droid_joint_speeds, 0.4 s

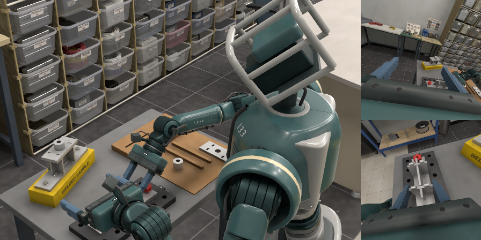R joints 40 40 -56 110 -113 51 -15, 458 -35 83, 29 70 -66, 92 -38 0, 55. L joints 7 34 43 139 -100 81 -5, 395 318 363, 87 -46 -18, -46 -89 3, 110. Torso joints 419. Base. Camera -78 1122 1124, 27 -80 -54, -95 -31 0

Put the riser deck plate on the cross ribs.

[0.00, 0.00, 0.00, 0.00, -0.02, 0.00, 0.01, 0.38, 0.00, 0.00, 0.00, 0.00, 0.00, 0.00, 0.00, 0.00, 0.000, 0.000, 0.000, 0.000]
